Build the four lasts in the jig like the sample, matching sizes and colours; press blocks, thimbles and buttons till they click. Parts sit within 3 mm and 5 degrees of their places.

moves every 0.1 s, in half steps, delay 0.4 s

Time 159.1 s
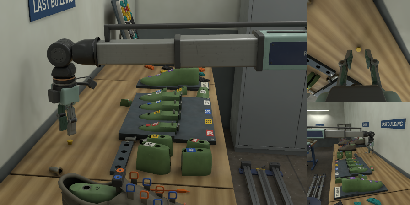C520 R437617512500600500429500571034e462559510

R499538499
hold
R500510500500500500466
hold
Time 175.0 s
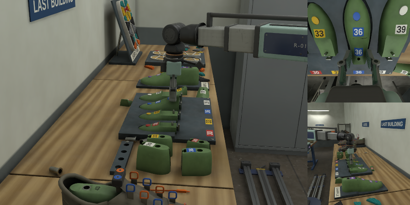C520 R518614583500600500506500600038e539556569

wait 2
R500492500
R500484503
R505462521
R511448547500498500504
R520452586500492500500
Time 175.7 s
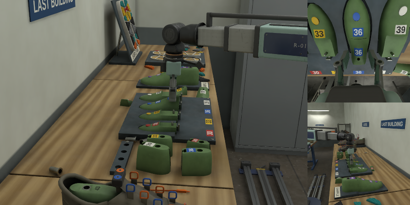C520 R518614583500600500506500600051e539556569

R527470621500484500500
R533494647499480499500
R535510659500478500500
R538522662501478499500
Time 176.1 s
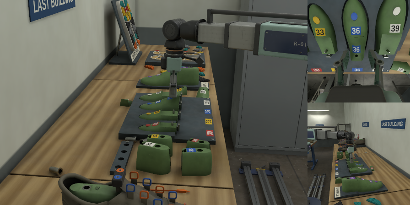C520 R519610586500600500505500600051e540552571

R536526661501478499500
R534530648501478499500
R530530630501480499500
R525532609501486499500
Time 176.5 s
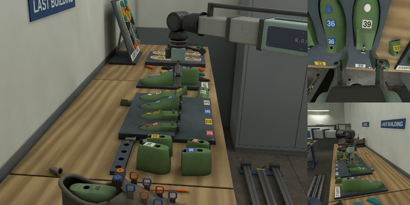C520 R523607606500600500496500600055e542550590

R520534586
R512532556
R507528530
R503518511
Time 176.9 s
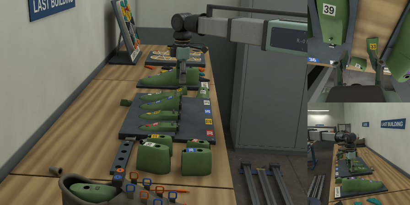C520 R529611630500600500484500599055e545554611

hold
hold
hold
hold
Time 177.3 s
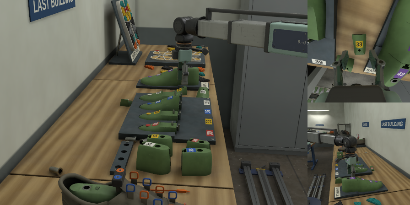C520 R532616641501600500481500598055e547558621

R500506500
R500516500
R499536501
R499552501
R499552501
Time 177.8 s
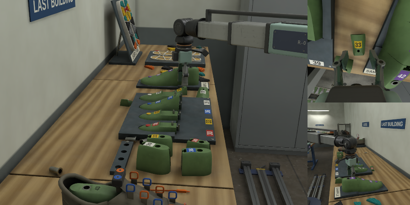C520 R532617641501600500481500598055e547559621

R500540500500500500460
R500524500501500501460
R503512500501500501460
R503506500500500500460
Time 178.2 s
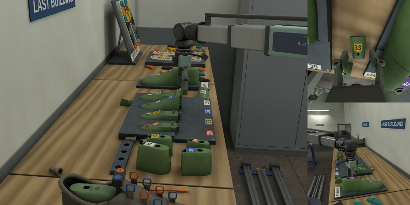C520 R532621641501600500481500598055e547563622

R501502501500500500490
R501502501500500500490
R501502501500500500490
hold
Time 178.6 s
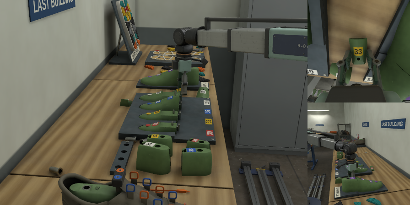C520 R532626641500600501481499598040e547567621

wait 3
R500496500
R500486497
R498458487
R495430470
R489416436500504500500
R483414400500508500500
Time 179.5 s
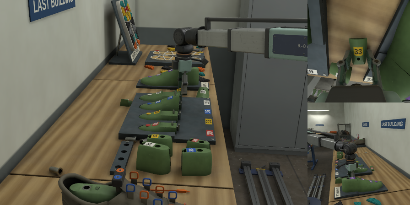C520 R532626641500600501481499598040e547567622

R478430367500512500500
R477444349500516500500
R475458339499518501500
R474462335499518501500
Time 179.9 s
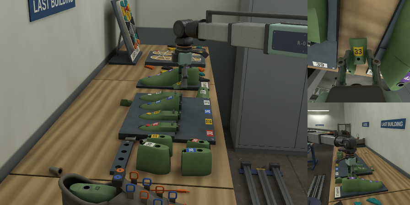C520 R531616636500600501482499598040e547560618

R474466335499516501500
R474466335499516501500
R472468336499516499500
R474470338499518499500
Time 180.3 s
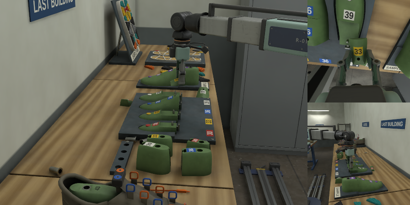C520 R527607613500600501490499600040e545551598

R477480349499518499500
R480490363499518501500
R481508384
R485528407
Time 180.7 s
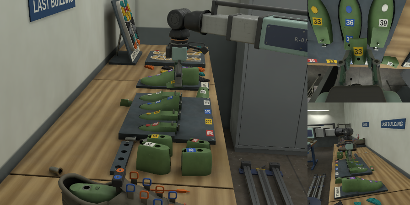C520 R522602587500600501499499600040e543546575

R489548434
R494560460
R497556480
R500542492
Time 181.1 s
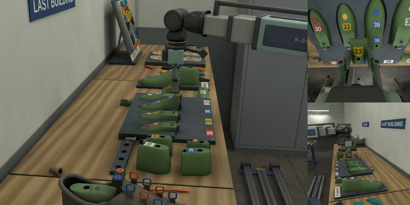C520 R519601566500600501508499600040e541545555

hold
hold
hold
hold
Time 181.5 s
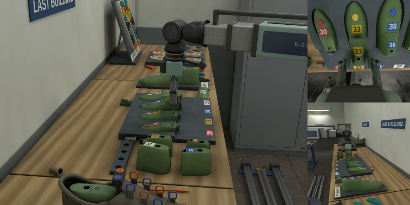C520 R518609559500600501509499600039e540551548

hold
R499508499500502500500
R499514499500502497500
R499522499
R499526499
R500526500
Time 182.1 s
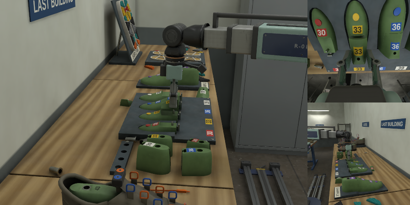C520 R518611559500600500508500600040e540554548

R500522500
R500514500
hold
hold
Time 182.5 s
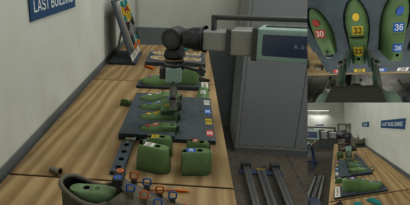C520 R518614559501600500509500600039e540556548

hold
hold
R500508500
R500516500
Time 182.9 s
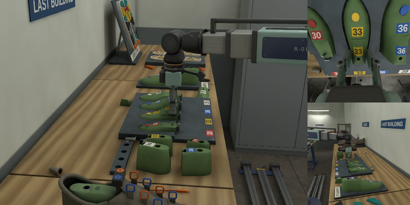C520 R518617559501600500509500600039e539558548

R500522500
R499528501
R499530501
hold
hold
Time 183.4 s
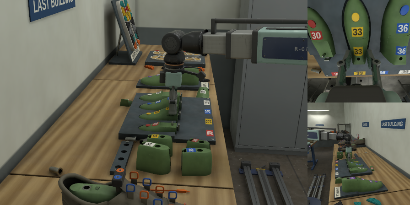C520 R518617559501600501509499600039e540559548

R496502501
hold
hold
hold
hold
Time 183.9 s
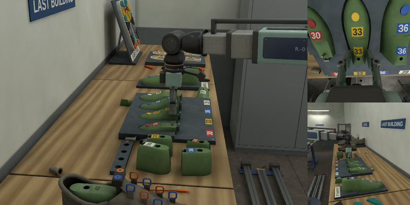C520 R518617559501600501509499600039e539559548

R499502501500500500514
R497500500
hold
hold
hold
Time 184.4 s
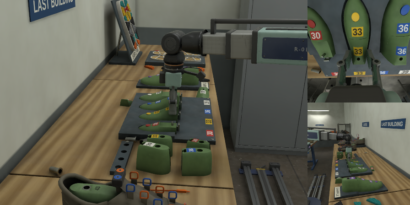C520 R518617559501600500509499600039e539559548

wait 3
R501494501
R501482504
R507454513
R515430528500496500515
R529428562500474500500
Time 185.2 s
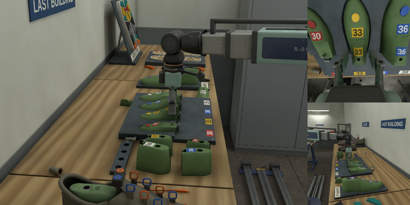C520 R517617559501600500509499600054e539559548

R545444594500448500500
R560470625500424500500
R570492643500408500500
R574504653500404500500
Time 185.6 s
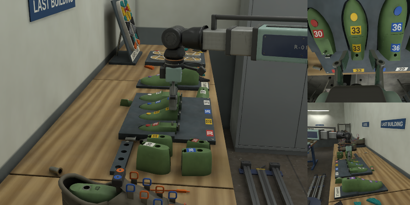C520 R518612560501600500509499600054e540554549

R576512657500402500500
R576514660500404500500
R576516657500404500500
R574518656501400499500
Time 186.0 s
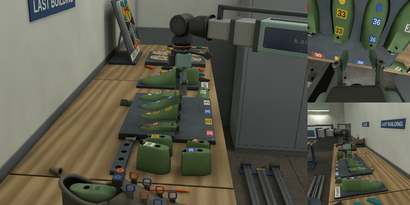C520 R525605574501600500482500598055e547549563

R571520648501396499500
R563520631501406499500
R552522610500424500500
R544530587500452500500
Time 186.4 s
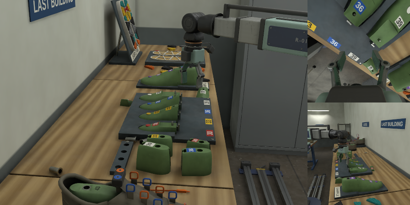C520 R538607602500600500431500572069e556550584

R535536570
R523536548
R512530525501496499500
R504520510
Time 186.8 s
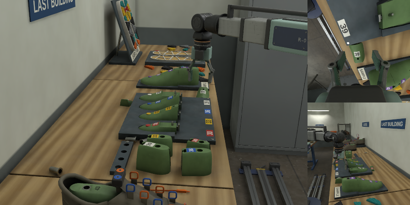C520 R548610623500600500404500529069e564553603

hold
hold
hold
hold
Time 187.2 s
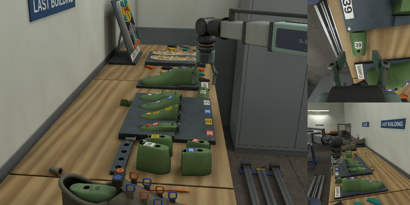C520 R553615632500600500402500519069e567557612

R499508501501500501500
R499518501
R497540500
R497556500
R499558499
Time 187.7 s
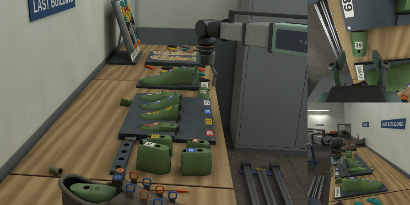C520 R553616632501600500402501518069e567558612

R499544499501500501460
R500526500501500501460
R500512503500500500460
R500504503500500500460
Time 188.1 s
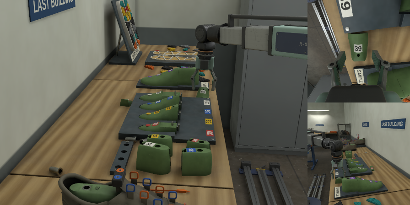C520 R553621632500600501402500518069e567562612

R500504503500500500490
R500504503500500500490
R500504503500500500490
hold
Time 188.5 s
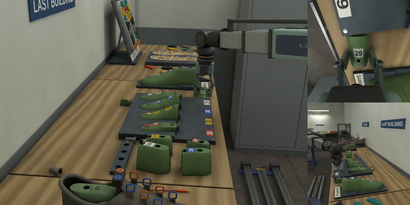C520 R553626632500600501402499518050e567567611

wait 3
R500496500
R499482499
R487450490
R471420478500508500500
R456414465500538500500
R443424453499576501500
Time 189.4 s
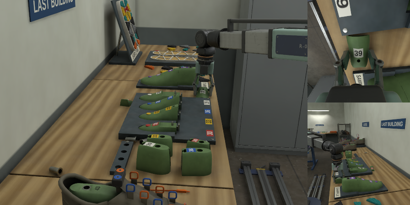C520 R553626632499600501402499518050e567567612

R430438443499612501500
R421448435499634501500
R416458432499646501500
R416466432499648501500
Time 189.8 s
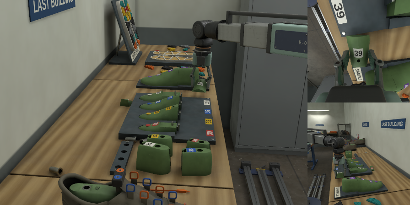C520 R548616629500600501404499528050e564559609

R426476439499642501500
R436488449499626501500
R441504454499590501500
R447522457
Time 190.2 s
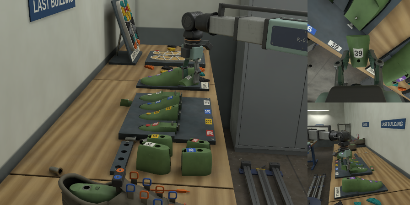C520 R536607619500600501444499583050e555551601

R460530467
R477530481
hold
R497510497
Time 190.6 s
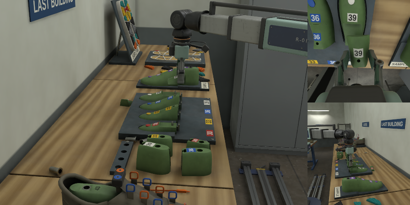C520 R526606611500600501504499600050e545549594

hold
hold
hold
R499506499500498500500
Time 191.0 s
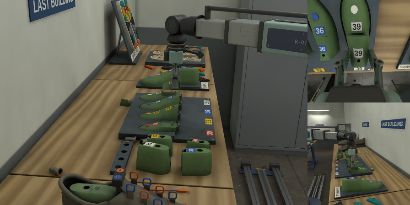C520 R522610608500600501510499600050e541553591

R499514499
R499522499
R499526499500498500500
R500526500
R501522499
R500518500
